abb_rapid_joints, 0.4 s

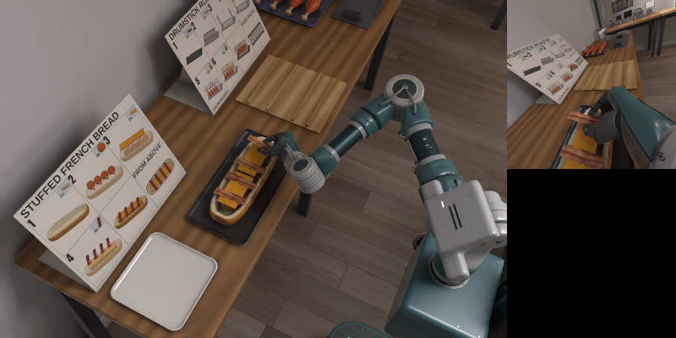R joints 106 52 -116 123 -146 100 0, 581 -251 99, 82 0 -58, 1 -100 1, 8, tips 15 31 124, 15 62 125, 6 45 63, -11 43 56, -22 42 51. Torso joints 595. Base. Camera 227 545 1212, 25 -52 -82, -88 -47 3
MoveAbsJ [106.1,52.2,-115.8,122.6,-146.4,99.8,0.5], vmax, fine, tool0;
g_MoveTo 7.7;
Set_thumb [15.1,30.9,124.1];
Set_index [15.4,62.2,124.8];
Set_middle [6.5,45.0,62.6];
Set_ring [-10.5,43.4,55.6];
Set_little [-22.0,41.5,50.8];
Set_torso [594.9];
Set_base [0.0,0.0,0.0];

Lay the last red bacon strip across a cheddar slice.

MoveAbsJ [104.2,51.7,-116.6,121.1,-148.3,98.1,1.2], vmax, fine, tool0;
g_MoveTo 0.0;
Set_thumb [16.3,40.4,121.8];
Set_index [16.7,52.9,122.5];
Set_middle [6.4,45.0,62.5];
Set_ring [-10.8,43.7,55.3];
Set_little [-21.5,41.5,50.8];
